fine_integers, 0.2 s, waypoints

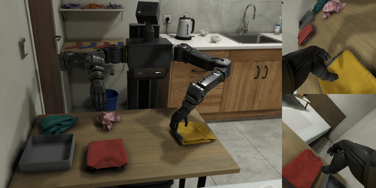R 603 -302 992, 17 2 -98, 98 9 17, 44, tips 13 11 105, 18 68 105, 3 68 105, -10 69 102, -23 70 91. L 528 80 817, -2 21 -98, -8 97 21, 54, tips 13 -7 105, 17 -73 106, 3 -73 105, -10 -74 102, -23 -74 92. Base. Camera 1551 -306 1489, -89 16 -42, 16 99 2
60292,-30201,99218,20329,22304,1975,4372,1262,1129,10470,1767,6761,10543,343,6761,10536,-1046,6873,10205,-2313,7012,9148,52849,7985,81697,1355,-31084,-3274,5362,1265,-653,10477,1749,-7291,10557,329,-7259,10538,-1036,-7379,10226,-2337,-7444,9160,0,0,0

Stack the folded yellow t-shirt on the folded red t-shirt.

60288,-30204,99223,20332,22303,1976,4398,1274,1100,10472,1736,6737,10542,341,6742,10532,-1049,6854,10204,-2309,6996,9150,52850,8018,81588,1354,-31083,-3269,5408,1276,-620,10477,1750,-7247,10563,330,-7278,10541,-1043,-7426,10226,-2342,-7500,9172,-24,-1,0
